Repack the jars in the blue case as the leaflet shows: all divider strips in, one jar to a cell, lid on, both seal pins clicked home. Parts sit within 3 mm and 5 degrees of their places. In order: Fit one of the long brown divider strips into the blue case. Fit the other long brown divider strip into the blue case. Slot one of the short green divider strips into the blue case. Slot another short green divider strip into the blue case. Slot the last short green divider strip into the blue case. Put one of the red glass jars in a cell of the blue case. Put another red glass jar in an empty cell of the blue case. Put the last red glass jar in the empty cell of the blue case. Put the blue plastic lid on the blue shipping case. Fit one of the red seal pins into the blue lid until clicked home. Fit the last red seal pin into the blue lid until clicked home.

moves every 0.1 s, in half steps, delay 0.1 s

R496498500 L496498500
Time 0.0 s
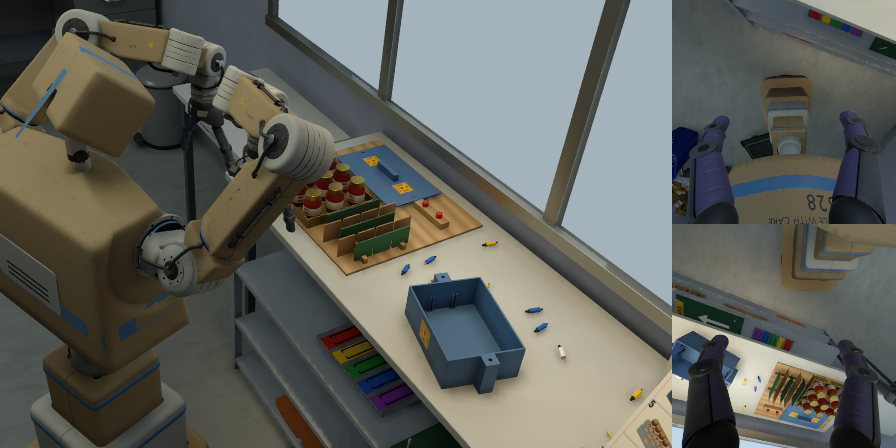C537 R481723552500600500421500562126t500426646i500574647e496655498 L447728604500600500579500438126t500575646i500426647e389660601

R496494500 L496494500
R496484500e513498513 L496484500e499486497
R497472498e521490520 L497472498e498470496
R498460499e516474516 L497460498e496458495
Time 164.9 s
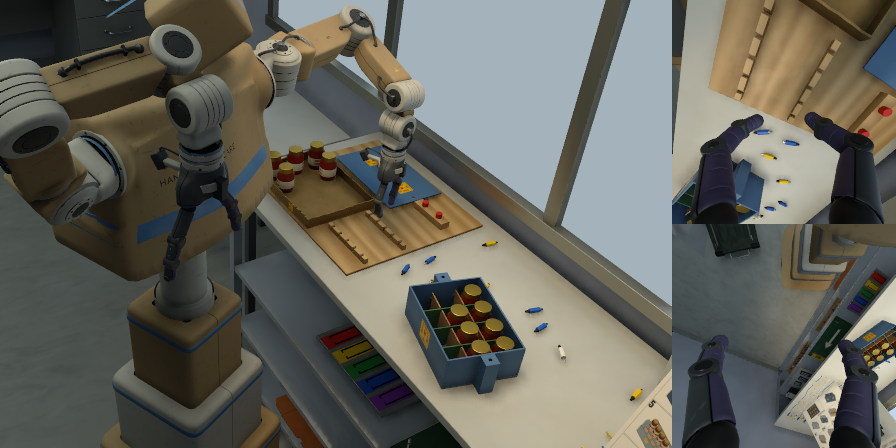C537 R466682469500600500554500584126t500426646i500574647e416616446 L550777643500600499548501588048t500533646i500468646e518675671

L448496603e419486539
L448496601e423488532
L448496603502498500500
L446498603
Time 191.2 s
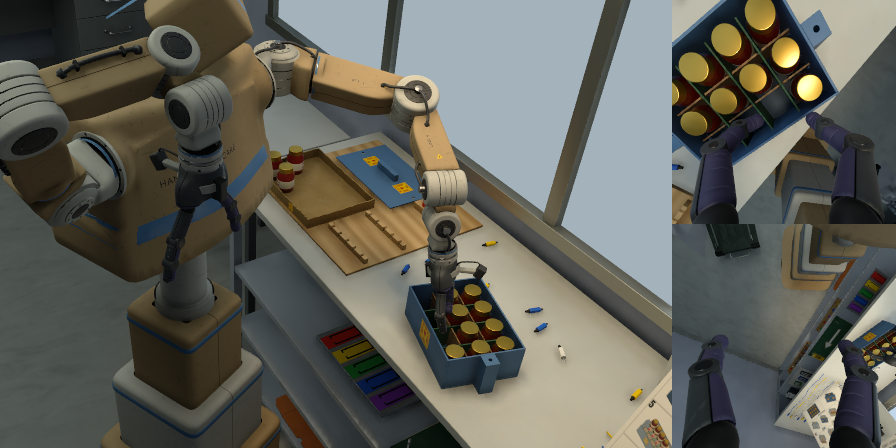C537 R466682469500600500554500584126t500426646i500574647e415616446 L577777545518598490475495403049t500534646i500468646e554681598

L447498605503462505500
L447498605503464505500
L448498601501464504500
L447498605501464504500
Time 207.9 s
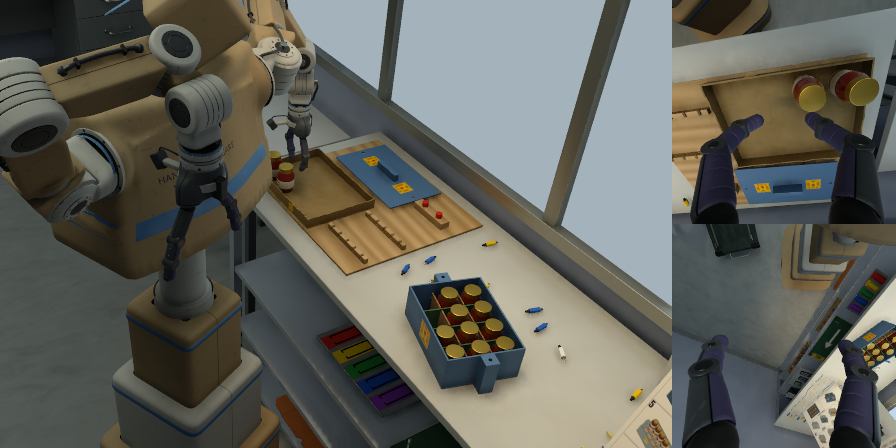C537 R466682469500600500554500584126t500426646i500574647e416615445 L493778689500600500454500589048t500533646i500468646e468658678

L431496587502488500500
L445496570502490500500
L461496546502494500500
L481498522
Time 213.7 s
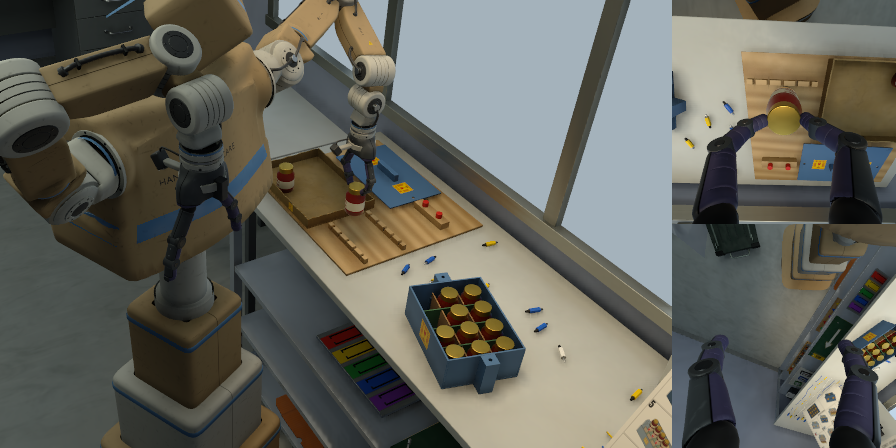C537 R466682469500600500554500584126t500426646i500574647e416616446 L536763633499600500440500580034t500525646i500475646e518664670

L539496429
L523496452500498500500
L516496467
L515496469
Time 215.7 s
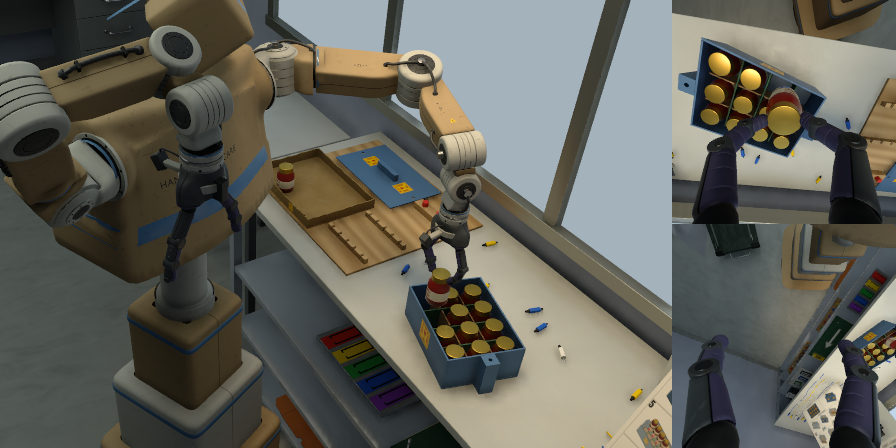C537 R466682469500600500554500584126t500426646i500574647e416616446 L578763557500600500432500574034t500525646i500475646e555672601

hold
L498496502
L498500502
L496526499500502500500
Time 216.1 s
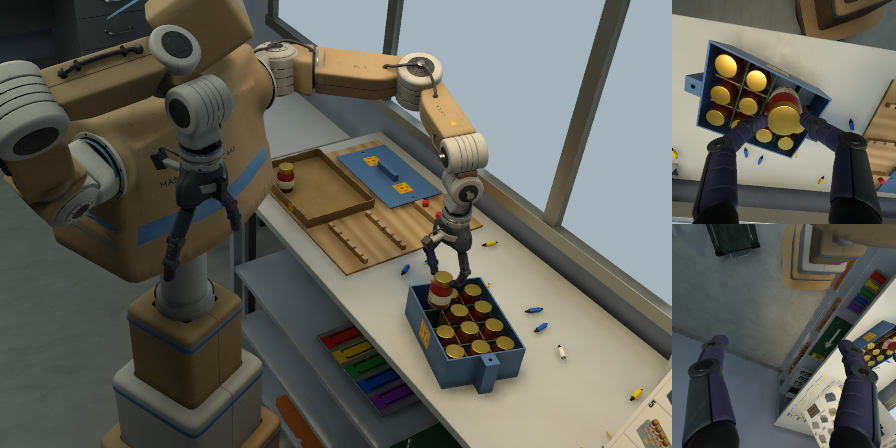C537 R466682469500600500554500584126t500426646i500574647e416616446 L578763556501600500432500574034t500525646i500475646e554672600

L494554499
L494564501
L496560501
L498560502498500500500
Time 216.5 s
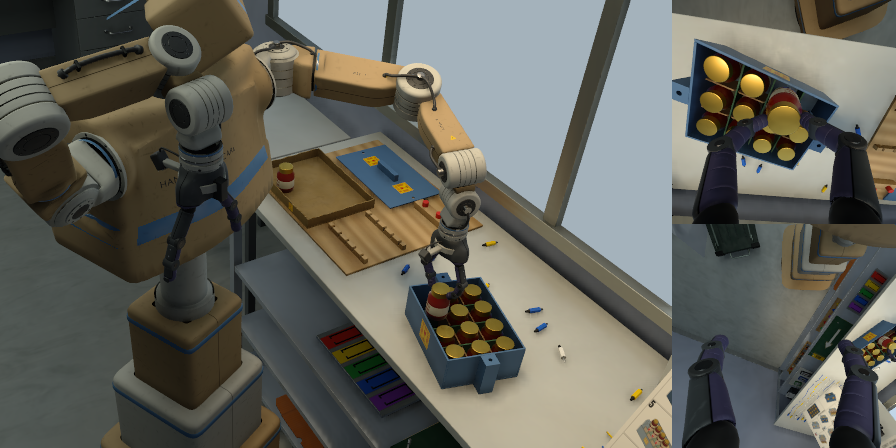C537 R466682469500600500554500584126t500426646i500574647e416616446 L578772556500600500433500574034t500525646i500475646e554678598

L498564502
L498554502
L498540502
L496518499
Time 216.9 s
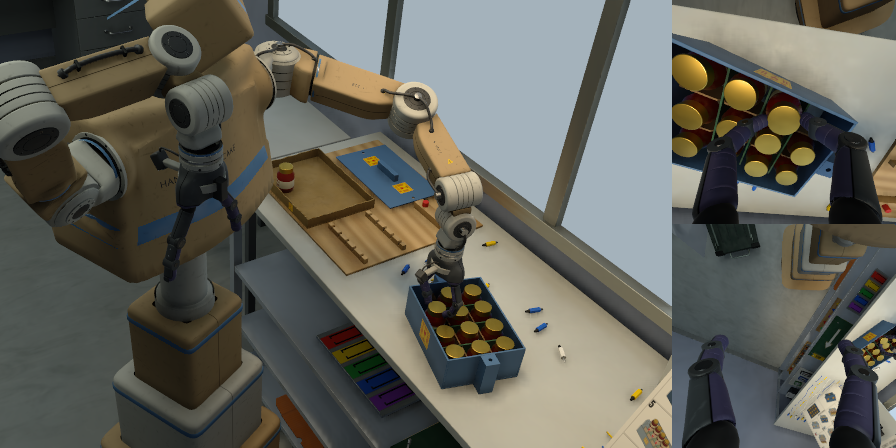C537 R466682469500600500554500584126t500426646i500574647e416616446 L578787556500600500433500574034t500525646i500475646e552688594

L496504501
hold
L498496502
hold
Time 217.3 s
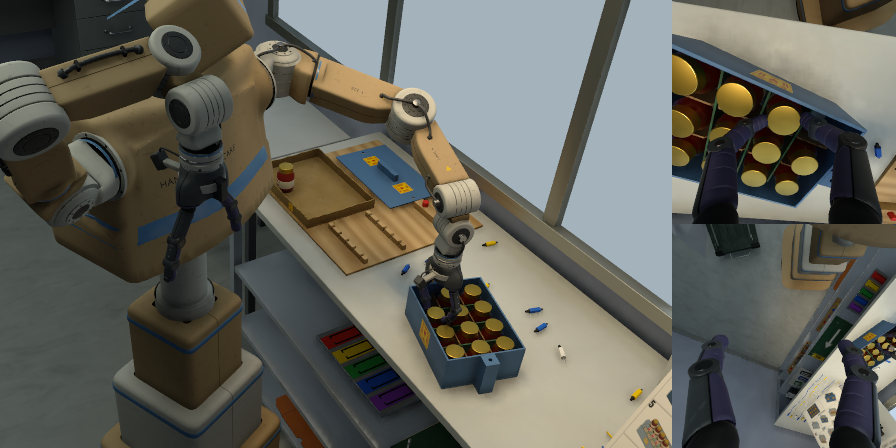C537 R466682469500600500554500584126t500426646i500574647e416616446 L578789556500600500433500574034t500525646i500475646e552688594

L498498502
L498502502t500488496i500519494
Lt500496499i500507499
L496500501t500501500i500499500
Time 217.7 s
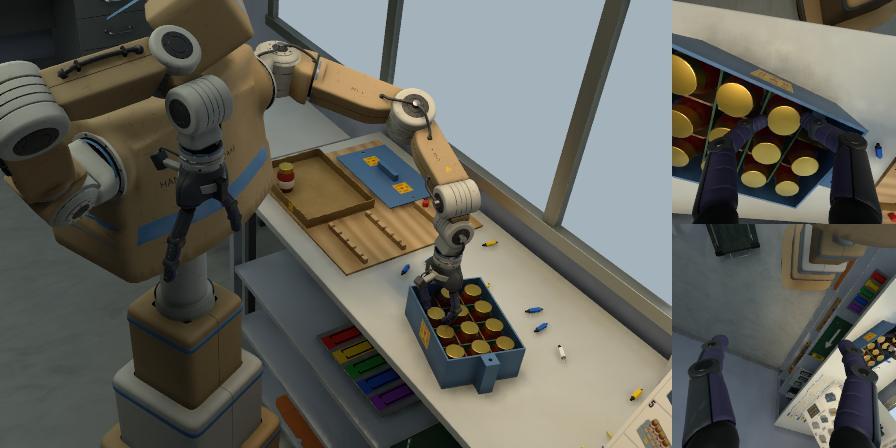C537 R466682469500600500554500584126t500426646i500574647e416616446 L578789556500600499433500574034t500525646i500475646e552689594

Lt500503500i500497500
Lt500503500i500496500
hold
hold
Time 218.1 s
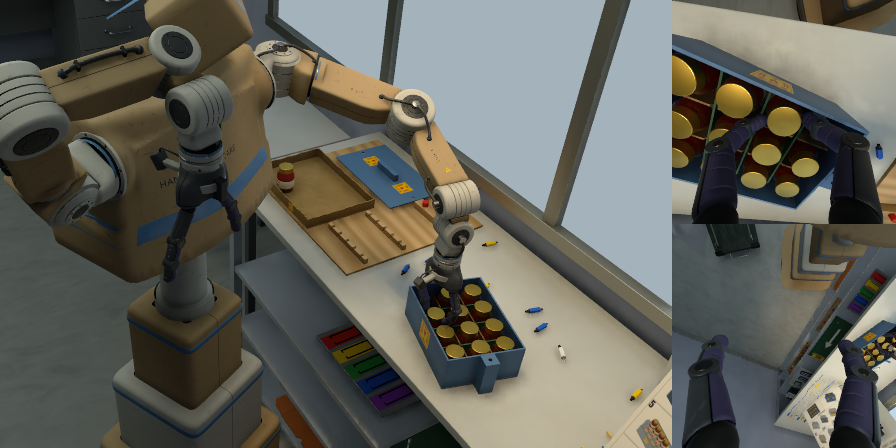C537 R466682469500600500554500584126t500426646i500574647e416616446 L578790556500600499433500574039t500528646i500472647e552689593

Lt500501500
L497490503i500499500
L497462505
L493436513t500503500i500497500e514454520
L479436540
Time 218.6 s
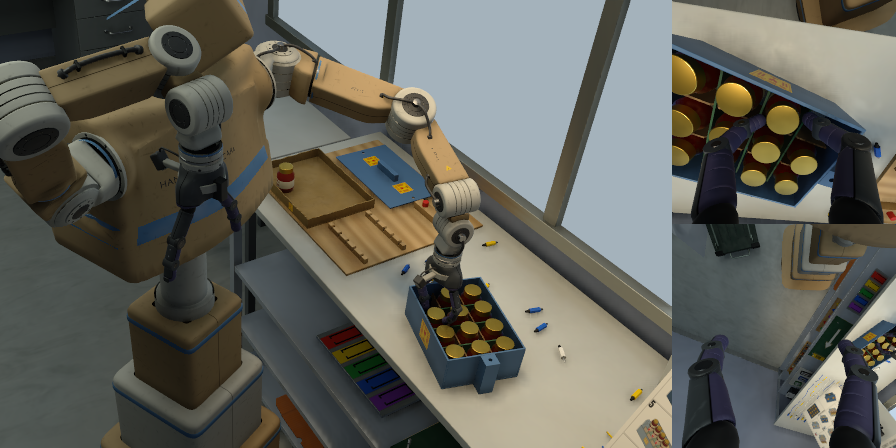C537 R466682469500600500554500584126t500426646i500574647e416616446 L578785556500600499433501574043t500530646i500470647e553684597

L460456575
L452476596500498502500
L450490602i500499500
L450496602502498502500
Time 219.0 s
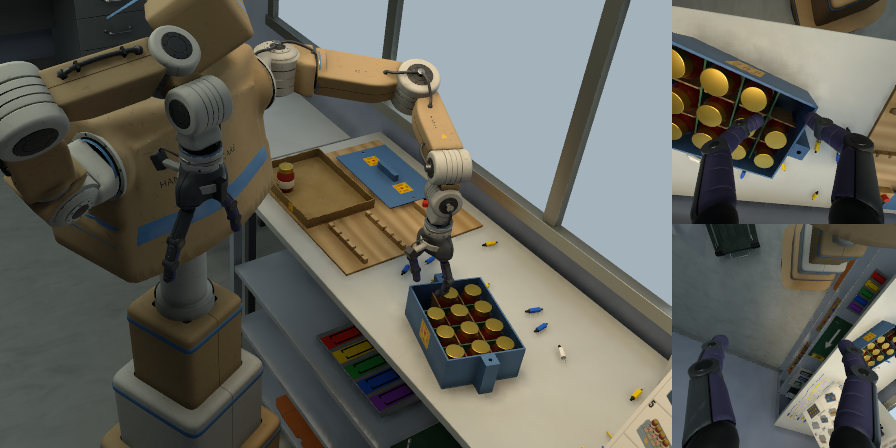C537 R466682469500600500554500584126t500426646i500574647e416616446 L571777569501600499433501574048t500533646i500468647e554679613

L449498599502498502500
L449498597
L447498599
L447498599500498500500e458492587
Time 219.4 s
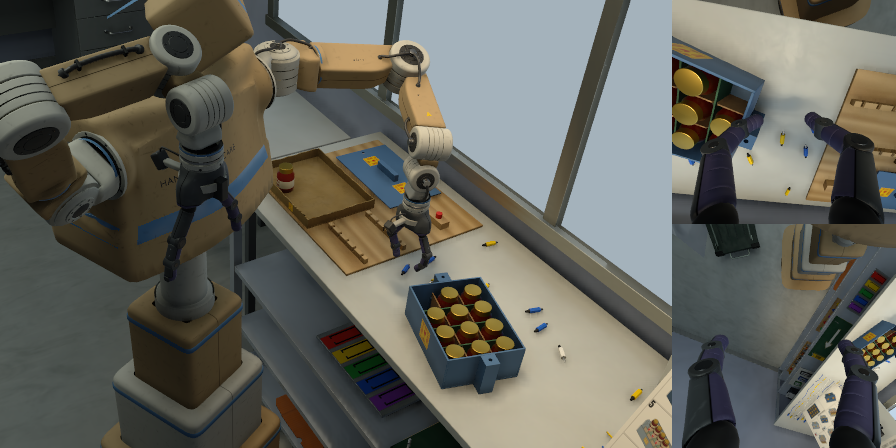C537 R466682469500600500554500584126t500426646i500574647e416616446 L560777592500600499432501573048t500533646i500468647e547679639

L445498598
L443498596
L441498595502498502500
L442498593
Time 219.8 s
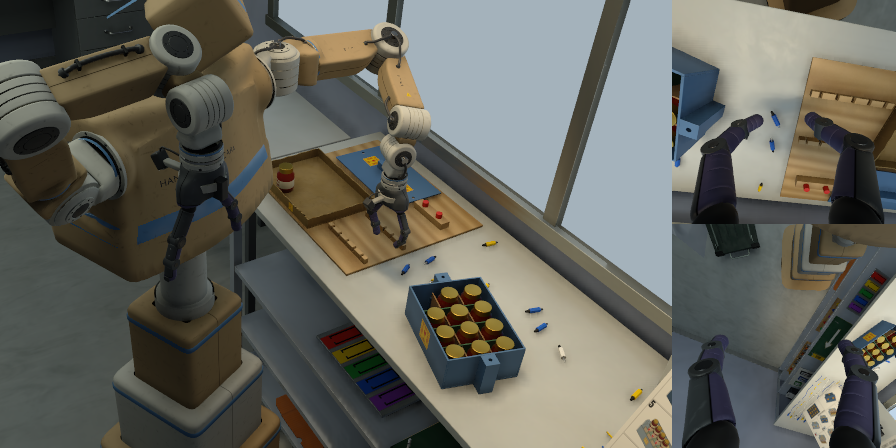C537 R466682469500600500554500584126t500426646i500574647e416616446 L550777610501600499431501572048t500533646i500468647e538678654

L440496593
L438496591500498500500
L436498592
L435498590e390488551
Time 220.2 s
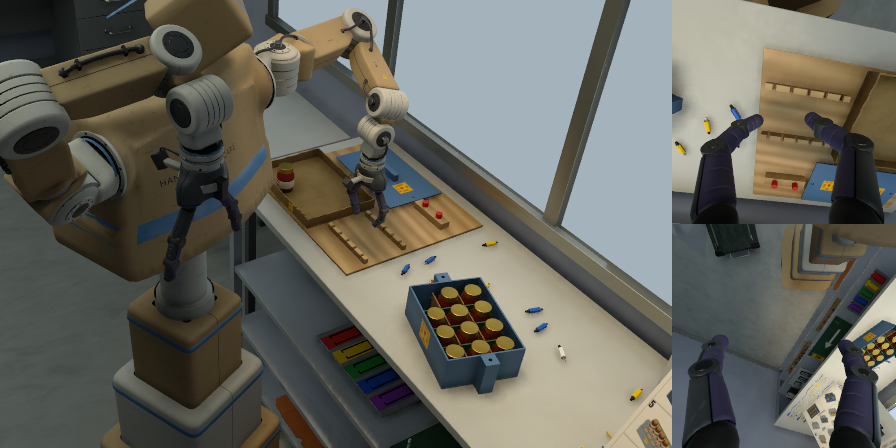C537 R466682469500600500554500584126t500426646i500574647e416616446 L538777630500600499430500572048t500533646i500468647e519677670

L435498588502498500500e388492540
L433498587
L433498587500498500500
L431498589500498500500
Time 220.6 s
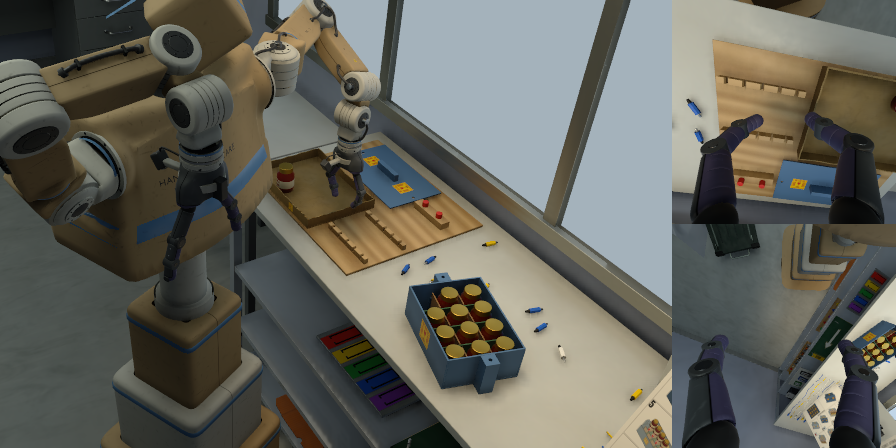C537 R466682469500600500554500584126t500426646i500574647e416616446 L525778648500600500429500571048t500533646i500468647e496674679

L431498587e401478502
L432498585502498500500e411478496
L430498585
L430498585500498500500e451462489
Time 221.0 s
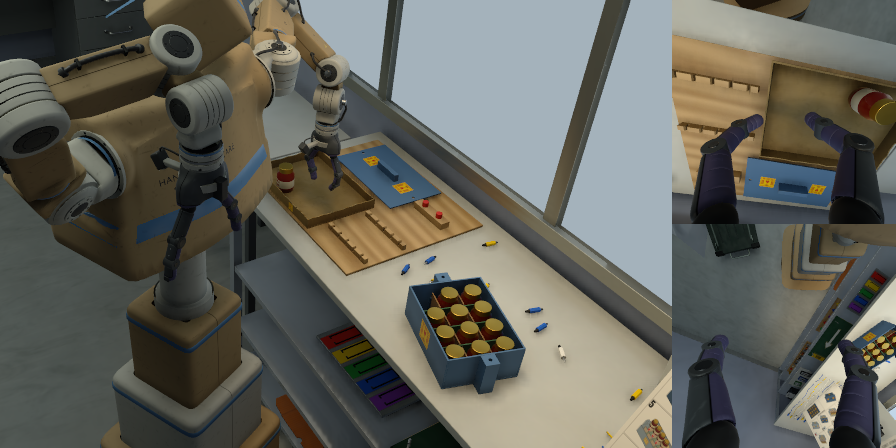C537 R466682469500600500554500584126t500426646i500574647e416616446 L511778667500600499428500570048t500533646i500468647e474669680

L430498585e472452489
L430496583500498498500e477462491
L433496579502498498500e487470493
L442496565e495480495
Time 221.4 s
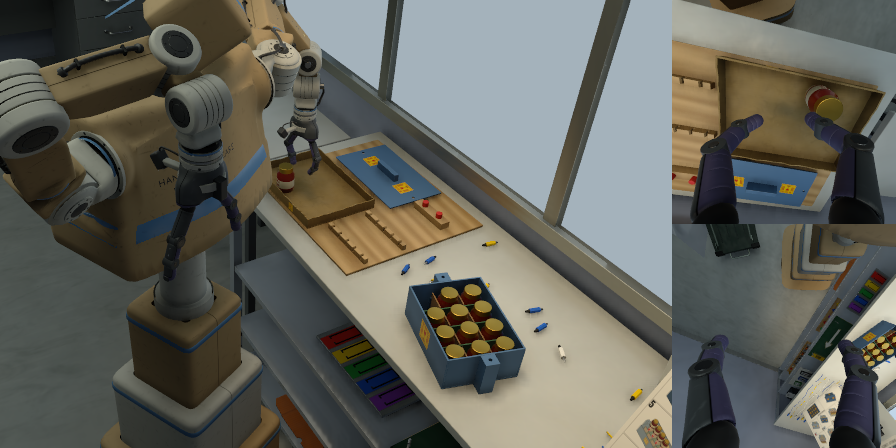C537 R466682469500600500554500584126t500426646i500574647e416616446 L496778684500600499427500569048t500533646i500468647e467661678

L458496548e495494497
L478496524
hold
hold
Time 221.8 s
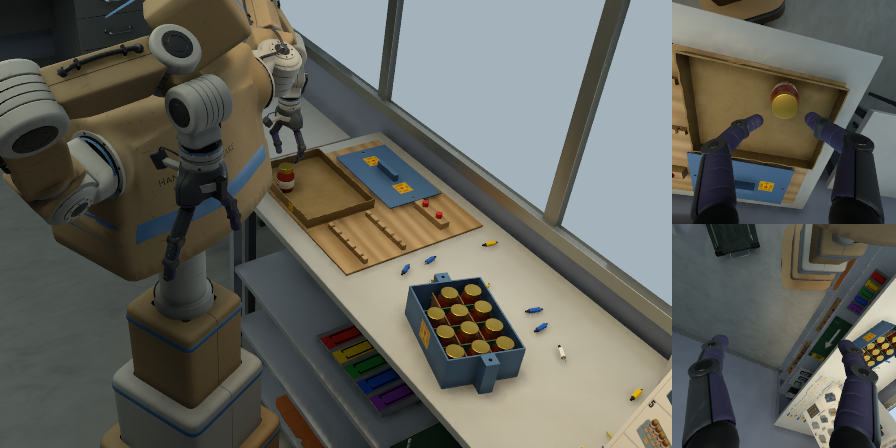C537 R465682469500600500554500584126t500426646i500574647e416616446 L487778695500600500427501568049t500533646i500468647e465659677

hold
L497518497500498500500
L497538497
L498544498
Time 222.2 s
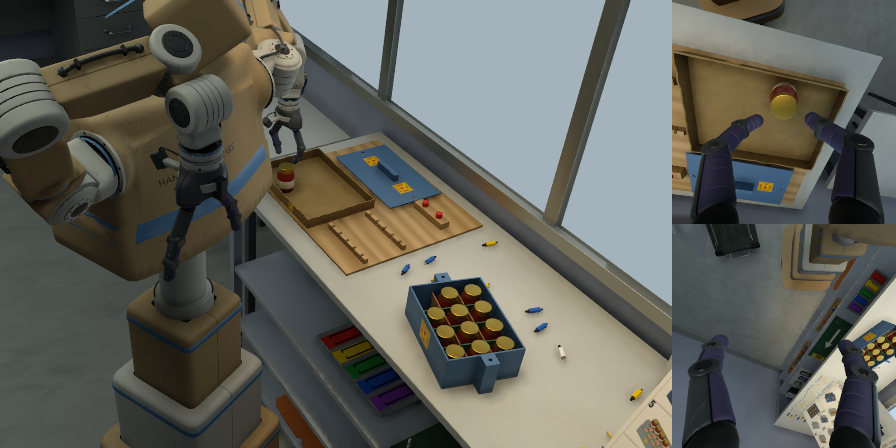C537 R466682469500600500554500584126t500426646i500574647e416616446 L487780695500600500426500568049t500533646i500468647e465663678

L498536498502500500500
L498518498
hold
L498498498
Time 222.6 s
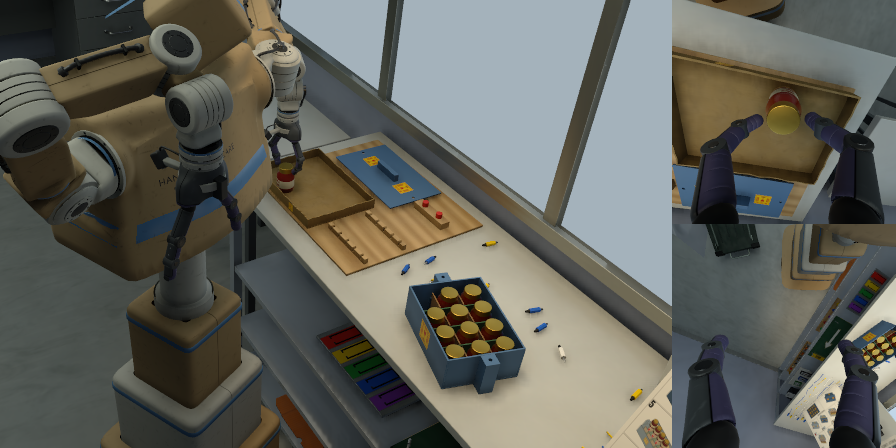C537 R466682469500600500554500584126t500426646i500574647e416616446 L487787695500600500426500568049t500533646i500468647e466667679

L498498498t500495500i500505500
hold
Li500505500
Lt500495500i500505500
